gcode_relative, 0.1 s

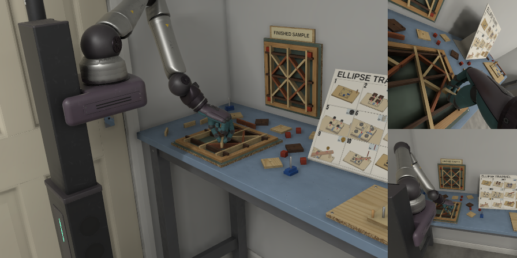R 403 -100 933, 4 -5 -100, 71 -71 6, 3, tips 15 37 124, 24 55 125, 6 55 125, -10 43 56, -22 42 51. Base. Camera -475 -1225 1508, 53 78 -35, 81 -59 -8

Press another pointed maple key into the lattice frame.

G91 G1 X0.2 Y-0.5 Z0.0 A0.0 B0.0 C0.0 S0.0
